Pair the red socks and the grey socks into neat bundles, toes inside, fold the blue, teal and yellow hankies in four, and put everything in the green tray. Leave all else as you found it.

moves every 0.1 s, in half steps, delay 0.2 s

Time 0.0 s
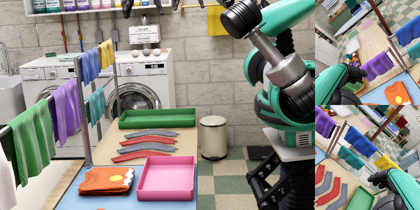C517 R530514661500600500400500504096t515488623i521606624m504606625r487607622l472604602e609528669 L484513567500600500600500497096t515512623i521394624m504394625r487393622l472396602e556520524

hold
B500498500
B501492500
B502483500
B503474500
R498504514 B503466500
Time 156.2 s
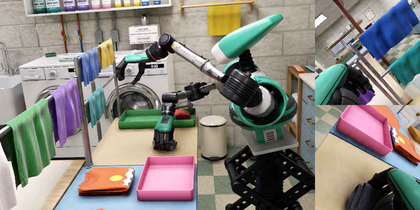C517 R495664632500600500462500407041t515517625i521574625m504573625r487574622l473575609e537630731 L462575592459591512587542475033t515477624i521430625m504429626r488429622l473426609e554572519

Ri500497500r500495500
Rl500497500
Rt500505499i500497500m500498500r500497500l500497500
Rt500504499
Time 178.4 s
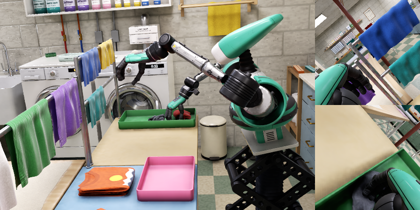C517 R508662710498600499405498469026t515527625i521568625m504567625r487566622l472568609e602591759 L462575592459591512587542475033t515477624i521430625m504429626r488429622l473426609e554572519

R497508500t500506500i500494500m500495500r500495500l500494500
R497508500t500508499i500494500m500495500r500495500l500494500
Rt500509499i500494500m500495500r500495500l500494500
R496508501t500510499i500493500m500495500r500495500l500494500
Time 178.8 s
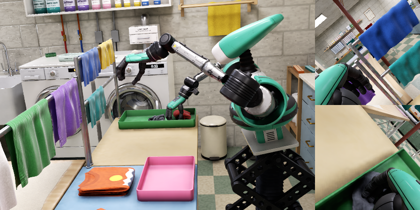C517 R508662710498600499405498469020t515527626i521562626m504561625r487560622l472560609e602591759 L462575592459591512587543475033t515477624i521430625m504429626r488429622l473426609e554572519

Rt500511499i500492499m500495500r500495500l501494500
R498508501t500507499i500492499m500495500r500494500l501494500
Rt500506499i500498499m500495500r500494500l500494500
R501508502t500505500m500495500r500494500
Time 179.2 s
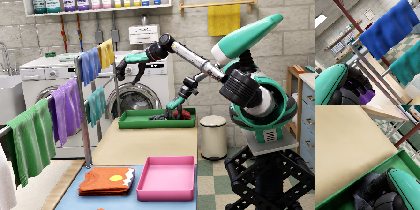C517 R506662709497600499405497469003t515538625i521556626m504555625r487553622l472553610e601592759 L462575592459591512587542475033t515477624i521430625m504429626r488429622l473426609e554572519

Rt500505500m500494500
Rt500506500m500499500
Rt500507499
Rt501507497i500497499m500497498l501501500
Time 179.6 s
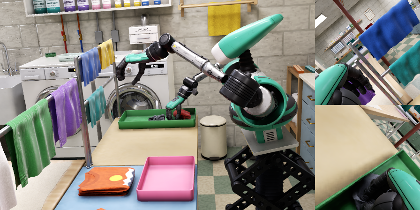C517 R506662709497600499405497469000t515540626i521556625m504552626r487547622l472549610e601592759 L462575592459591512587542475033t515477624i521430625m504429626r488429622l473426609e554572519

Rt502514494i499493498m501494498
Rt503522491i499489496m501491497
Rt503523490i499488495
R504506502
R501494502
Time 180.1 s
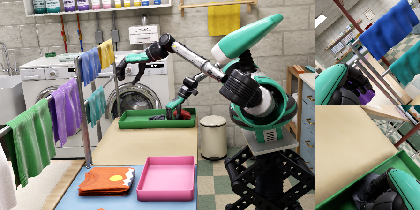C517 R506662709497600499405497469000t515542625i521555625m504553626r487547622l473550610e601592759 L462575592459591512587542475033t515477624i521430625m504429626r488429622l473426609e554572519

R498480501
R493466501
R491460502
R490456500
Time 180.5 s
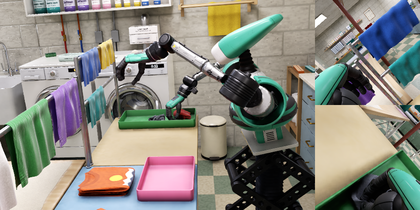C517 R506659710498600499405498469000t515542625i521555625m504552626r487547622l473550610e601592759 L462575593459591512587542475033t515477624i521430625m504429626r488429622l473426609e554572519

R487452500
R484450500
R481448502500502503500
R477446503500504503500
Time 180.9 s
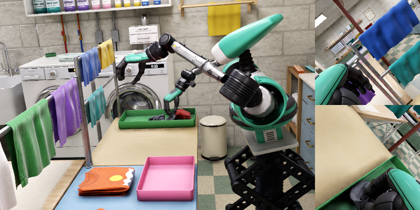C517 R503649710498600499405498469000t515542625i521555625m504552626r487547622l473550610e601592759 L462575592459591512587542475033t515477624i521430625m504429626r488429622l473426609e554572519

R476444502499506506500
R473444501498508507500
R468442502498508510500
R468442502496508511500
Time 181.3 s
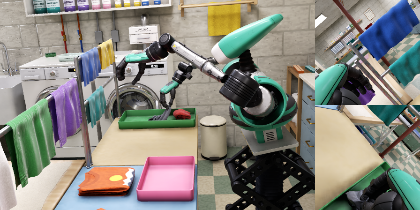C517 R498638710494600498404494473000t515542625i521555625m504552626r487547622l473550610e598594760 L462575592459591512587542475033t515477624i521430625m504429626r488429622l473426609e554572519

R468440502497510512500
R471438503499510511500
R473436501499510511500
R474436500499510511500
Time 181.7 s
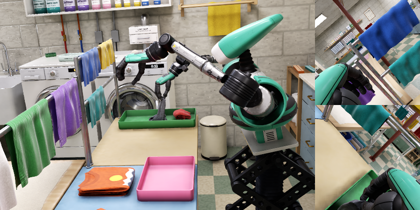C517 R491625710486599497403486480000t515542625i521555625m504552626r487547622l473550610e593597761 L462575592459591512587542475033t515477624i521430625m504429626r488429622l473426609e554572519

R476436499500510510500
R478436498499510508500
R479434496499510508500
R482434497500510510500e451514496
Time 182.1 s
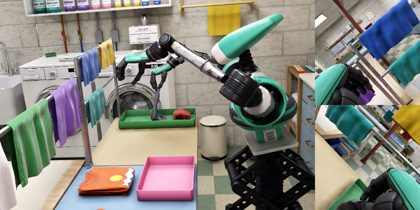C517 R486612710479598497403479487000t515542625i521555625m504552626r487547622l473550610e584602761 L462575592459591512587542475033t515477624i521430625m504429626r488429622l473426609e554572519

R482434494500510510500
R484436493500510510500
R485442491501510507500
R487444493501508507500
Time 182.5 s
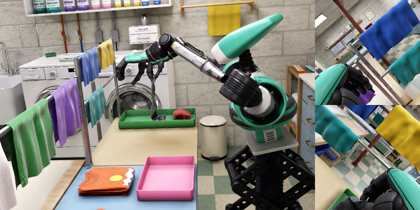C517 R482598709472596498404472494000t515542625i521555625m504552626r487547622l473550610e573605759 L462575592459591512587542475033t515477624i521430625m504429626r488429622l473426609e554572519

R488446492501506507500
R490448490499506506500
R490450488501506504500
R490456485501506504500
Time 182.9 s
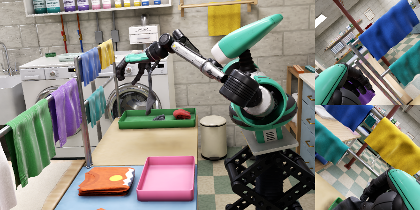C517 R479586707468595499405468500000t515542625i521555625m504552626r487547622l473550610e562604756 L462575592459591512587542475033t515477624i521430625m504429626r488429622l473426609e554572519

R492460483
R495464484500504503500
R496468485
R498482491501502502500
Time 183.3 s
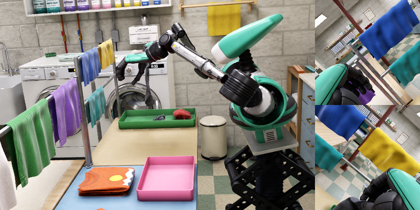C517 R478578704466594501406466503000t515543625i521555625m504552626r487547622l473550610e553602751 L462575592459591512587542475033t515477624i521430625m504429626r488429622l473426609e554572519

hold
R500498500
hold
hold
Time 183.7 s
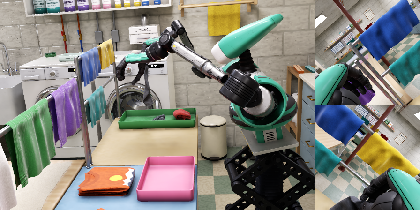C517 R477576703466594501406466503000t515543625i521555625m504552626r487547622l473550610e551601750 L462575592459591512587542475033t515477624i521430625m504429626r488429622l473426609e554572519

hold
hold
hold
hold
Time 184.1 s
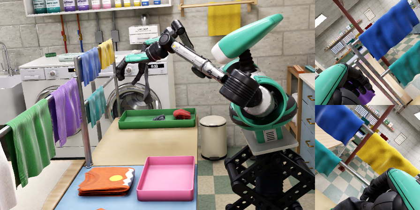C517 R477576703466594501406466503000t515543625i521555625m504552626r487547622l473550610e551601750 L462575592459591512587542475033t515477624i521430625m504429626r488429622l473426609e554572519

hold
hold
hold
hold
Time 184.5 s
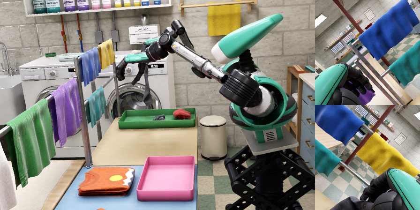C517 R477576703466594501406466503000t515543625i521555625m504552626r487547622l473550610e551601750 L462575592459591512587542475033t515477624i521430625m504429626r488429622l473426609e554572519

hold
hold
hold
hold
